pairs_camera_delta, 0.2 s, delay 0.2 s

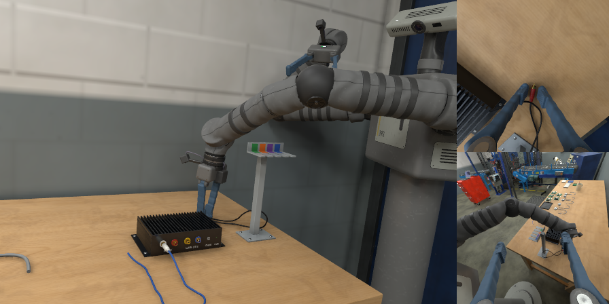R 249 -242 1094, -46 57 -68, -88 -17 45, 124. L -72 191 1098, -17 97 20, 47 -9 88, 21. Camera 384, 9 -98 -16

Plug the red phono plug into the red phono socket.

R: position x=+0 y=+0 z=+0 | L: position x=+0 y=+5 z=+1 grip=-10
